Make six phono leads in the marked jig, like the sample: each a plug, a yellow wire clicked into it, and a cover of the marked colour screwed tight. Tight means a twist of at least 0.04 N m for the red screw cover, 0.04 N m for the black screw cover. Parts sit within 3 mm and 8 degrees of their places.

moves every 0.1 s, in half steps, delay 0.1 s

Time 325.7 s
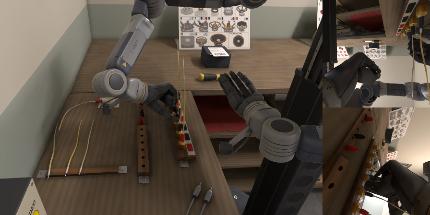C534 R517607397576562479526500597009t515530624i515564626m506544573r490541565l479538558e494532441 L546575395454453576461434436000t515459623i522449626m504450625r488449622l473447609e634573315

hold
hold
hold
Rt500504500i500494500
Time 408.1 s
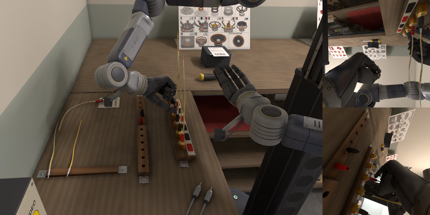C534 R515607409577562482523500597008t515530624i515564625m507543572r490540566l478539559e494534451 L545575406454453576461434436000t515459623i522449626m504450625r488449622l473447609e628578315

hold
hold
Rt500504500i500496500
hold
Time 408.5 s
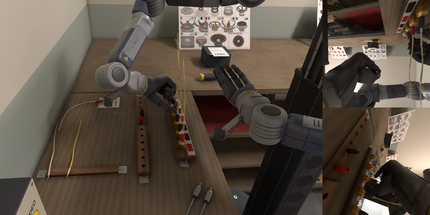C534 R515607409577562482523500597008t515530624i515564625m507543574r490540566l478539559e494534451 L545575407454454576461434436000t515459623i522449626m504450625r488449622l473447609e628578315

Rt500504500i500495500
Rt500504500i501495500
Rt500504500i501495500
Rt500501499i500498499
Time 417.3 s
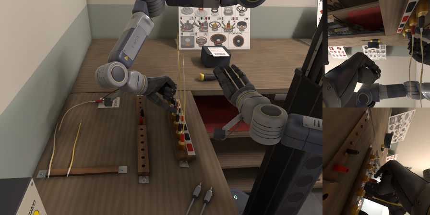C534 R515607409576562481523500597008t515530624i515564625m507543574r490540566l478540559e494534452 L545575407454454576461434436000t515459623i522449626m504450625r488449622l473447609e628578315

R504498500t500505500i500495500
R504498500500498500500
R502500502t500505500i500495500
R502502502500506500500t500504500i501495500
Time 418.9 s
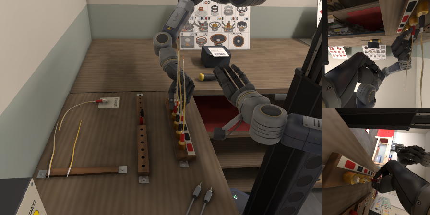C534 R517608410464562430589500454000t513536624i516557625m507543567r490540559l478540553e538537516 L545575407454454576461434436000t515459623i522449626m504450625r488449622l473447609e628579315

R507498495500562500500e552516512
R504498498500526500500
Rm500501498r500501499l500501499
hold
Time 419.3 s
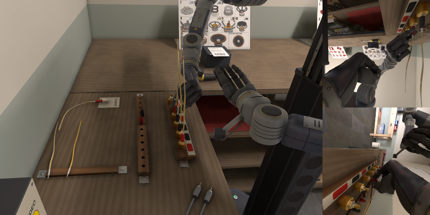C534 R518608410437562453560500420000t514536624i516557625m507543564r490541557l478541552e550539520 L545575407454454576461434436000t515459623i522449626m504450625r488449622l473447609e628579315

hold
R500498500t501507498i501493498r500501499
R500498502500494500500t500502499i500498499r500501500
R499498506500464500500t500499500i500501500m500500501r500499500e479486497
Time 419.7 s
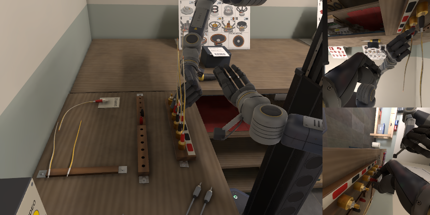C534 R517608410438562452561500420000t514536624i516558626m507544563r490542556l478542551e549539520 L545575407454454576461434436000t515459623i522449626m504450625r488449622l473447609e628579315

R493498507500432502500t500498500i500502500r500499501
R489498505500412500500t500497500i500503500e405482468
R489498505500404500500t500496500i499503500e378482445
R488498501500402500500e371490423
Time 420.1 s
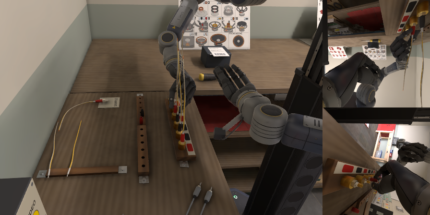C534 R517607410470562427593500462005t513533624i516561626m507545564r490541557l478542551e538536516 L545575407454454576461434436000t515459623i522449626m504450625r488449622l473447609e628578315

R488498498500402500500m500499501r500500501l500499501
R489498495502400500500t501499500i500501500m500498504r500500504l501498503
R491500495502400500500m500498505r500499503l501498506
R493502493502400500500m499500506r500499506l500499504
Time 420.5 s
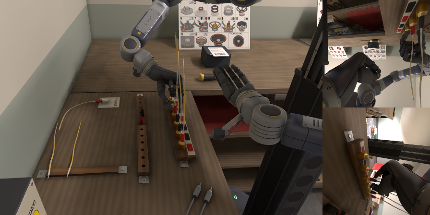C534 R516607410528561426593501536007t514531624i515563626m507543566r490541559l478541553e511534496 L545575407454454576461434436000t515459623i522449626m504450625r488449622l473447609e628578315

R495502489502400500500t501500500m499501505
R497502488502400500500m500500503r500500504l500500502
R497502488500402502500m500500502
R499500492500430502500m500500502r500500502
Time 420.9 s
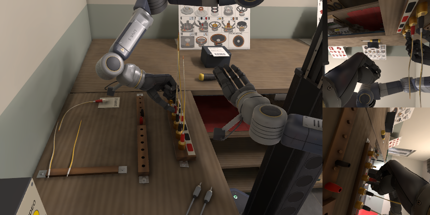C534 R515607409571561465544500590008t515530624i515563626m506543572r490540565l478540557e496535464 L545575407454454576461434436000t515459623i522449626m504450625r488449622l473447609e628578315

R502500498502470502500l501500501
Rm500501502
R503502506l500500501
Rl500499501
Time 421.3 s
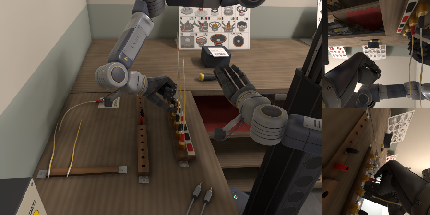C534 R515607409577561482523500597008t515530624i515563626m506543574r490540566l479540559e494534451 L545575407454454576461434436000t515459623i522449626m504450625r488449622l473447609e628578315

Rt500503500i500494499
Rt500504500i501494500
R502500502t500504500i501494500
R502502502t500504500i501495500
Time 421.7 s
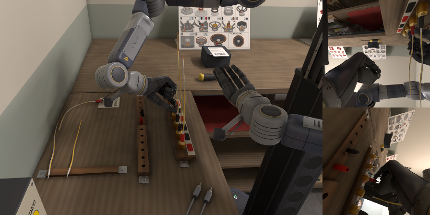C534 R515607409577562482523500597003t515533624i516559626m506544574r490540566l479539559e494534451 L545575407454454576461434436000t515459623i522449626m504450625r488449622l473447609e628578315

R502502504500508500500t500504500i500499500
R505502507500542500500t500503499i500495498m500500499r500500499e505500556
R507504511498578500500t501507498i501491497m500500497r500500497l500501498e518500615
R508502515498596500500t502507497l501500497
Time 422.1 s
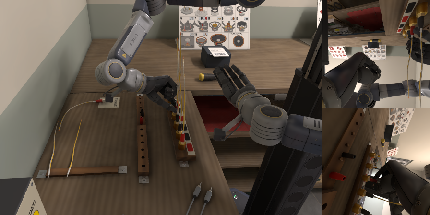C534 R516608409571562466543500590001t514534624i516557626m506544574r490540566l479539559e495534457 L545575406454454576461434436000t515459623i522449626m504450625r488449622l473447609e628578315

R512500513500600500500t503509497i502491497m500500497r500500497l501501497
R513500508500600500500m500500497r500500497l501501498
R515500506500600500500m500500497r500500497l500500498
R515502504500600500500m500500497r500500497l500500498
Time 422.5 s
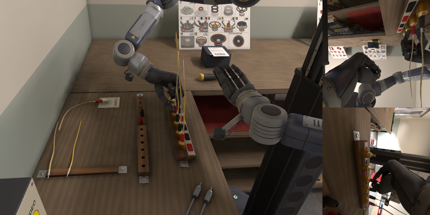C534 R516608410529562427593500537000t514534624i517556625m506544570r491540562l479540556e506535488 L545575407454454576461434436000t515459623i522449626m504450625r488449622l473447609e628578315

R514502500500600500500e621500610
R514502498500600500500t504509498m500500497r500500497l500501498
R512500497500600500500
R511500493500596500500m500500497r499501498l500501498
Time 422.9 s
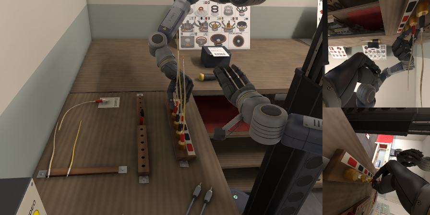C534 R517608410471562427593500463000t514535624i517556625m507544566r491540558l479541553e531536513 L545575407454454576461434436000t515459623i522449626m504450625r488449622l473447609e628578315

R509502491500588502500e590522527
R503500494500560502500e556522513
R498500496500526500500i500493498m500501498r500501499l500501499
R494502499500506500500t501505498i500495498m500501500r500502500
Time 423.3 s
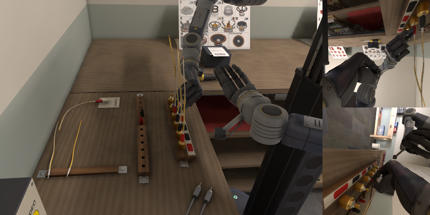C534 R518608410437562452560500420000t516537624i517554625m507544564r490541557l478541552e550539520 L545575407454454576461434436000t515459623i522449626m504450625r488449622l473447609e628578315

Rl500500501
hold
Rm500499501r500500501
Rt500502499i500497499m500500501
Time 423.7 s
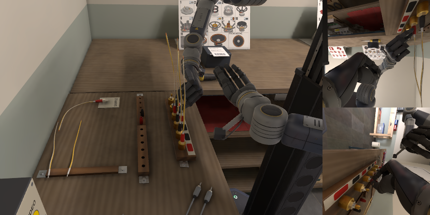C534 R518608410437562453560499420000t516538623i516555625m507545564r490542557l478542552e551539520 L545575407454454576461434436000t515459623i522449626m504450625r488449622l473447609e628578315

R496500499t500500501i500499500m500500499r500500499l500500499
R498498502500494502500t500498500i500501500m500501499r500500499
R507496511500482502500t500497500i500503500
R513492523500464502500t500496500i500504500
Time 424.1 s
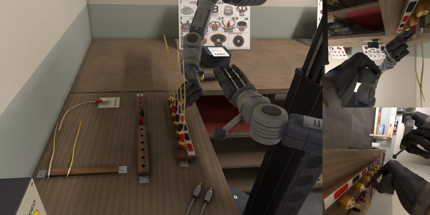C534 R518607411438562451562500422000t516536624i516556625m507545564r490542557l478542552e552539520 L545575407454454576461434436000t515459623i522449626m504450625r488449622l473447609e628578315

R509488537500444500500t500496500i499506500m500500502r500500502l500500501
R496486547502430500500t499496500i499506500m500498504r500498503
R476482547500420500500m500497505r500499506l501497504
R459480543500414500500t499498501m500499506r500500504l501499503
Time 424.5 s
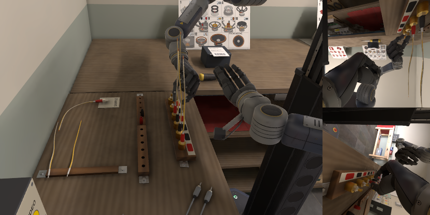C534 R520605419465562430590500456007t516531624i516562625m507544567r490541559l478541553e552536521 L545575407454454576461434436000t515459623i522449626m504450625r488449622l473447609e628578315

R452482536500414500500i499501501r500500504l501498504
R453482530500418500500m499501504
R462484521500426500500r500500502l501499503
R473488511500442500500m500500502r500500502
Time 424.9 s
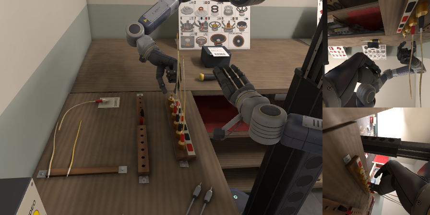C534 R511601427513561422599500516009t515530625i515564626m506544572r490541564l479539557e527533511 L545575407454454576461434436000t515459623i522449626m504450625r488449622l473447609e628578315

R488494503500470500500
R498498500m500500501l500500501
R502500500500498502500
hold
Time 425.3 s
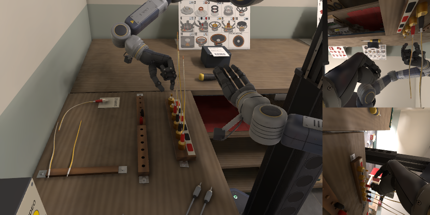C534 R509600428528561426594500535009t515530625i515564626m506543574r490541566l479539559e517532502 L545575407454454576461434436000t515459623i522449626m504450625r488449622l473447609e628578315

hold
Rt500498500i500503500
Rt499490502i499513502
Rt499476502i499527501
Rt500466499i500534498
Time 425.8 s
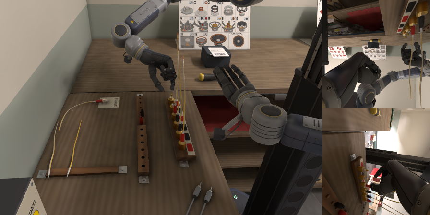C534 R509600428528561426593500536015t515526625i515569627m506544574r490541566l479539559e517532502 L545575407454454576461434436000t515459623i522449626m504450625r488449622l473447609e628578315

Rt501469496i501527496
hold
hold
hold
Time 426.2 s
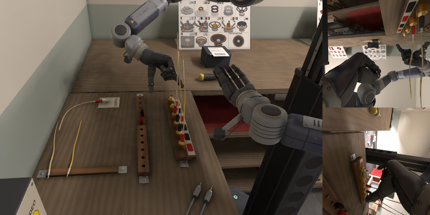C534 R509600428528561426593500536068t515490624i515604624m506544574r490541566l479539559e517532502 L545575407454454576461434436000t515459623i522449626m504450625r488449622l473447609e628578315

hold
hold
R504500498500494500500t500511502i500490502
R503502494498488498500t500516501i500483499
R503504490498486498500t500516497i500485497
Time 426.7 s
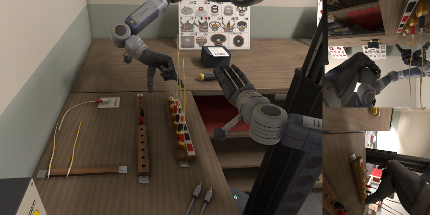C534 R510600428529561426593500537068t515490623i515602625m506544574r490541566l479539559e516532502 L545575407454454576461434436000t515459623i522449626m504450625r488449622l473447609e628578315

R500506486498486498500t500512491i500488488
R502506484498484498500t501512483i501489484
R502506482498482498500t501510486i501490487
R503506479496482497500t500512491i501490494
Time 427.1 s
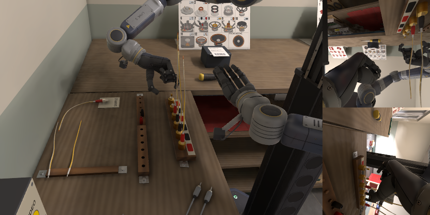C534 R510601425539559429588499547036t516511615i516580613m506544574r490541566l479539559e511534496 L545575407454454576461434436000t515459623i522449626m504450625r488449622l473447609e628578315

R503508477496482497500t500511497i501490499
R503510477498480498500t501512499i501488500
R503510477498480498500t501508500i500495500
R501508478496482499500i501496500
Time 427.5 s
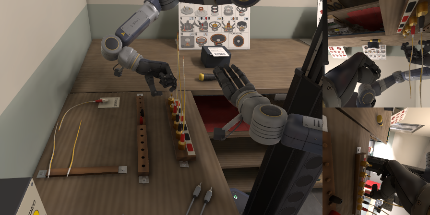C534 R511603421550556434580499560015t517525606i517567608m506544574r490541566l479539559e506537488 L545575407454454576461434436000t515459623i522449626m504450625r488449622l473447609e628578315

R501508480496482499500t500503500
R503508479496482499500t500495499i501497499m500500499l500501500
R504506481498482496500t500498500i500499500m500500501
R502506484498484498500t500499500m500500501
